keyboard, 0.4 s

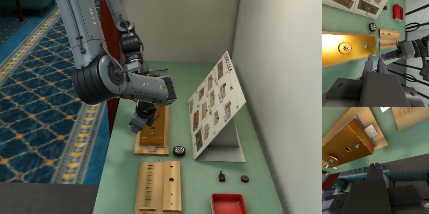R -77 743 1000, -28 88 37, -39 25 -89, 2. L -53 670 1120, 27 71 -65, -26 -60 -76, 16. Base. Camera 849, 1 54 84, 100 -2 0

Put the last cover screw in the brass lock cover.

R> d14 r20 w37 i7 e28 j3 x2 L> a1 s2
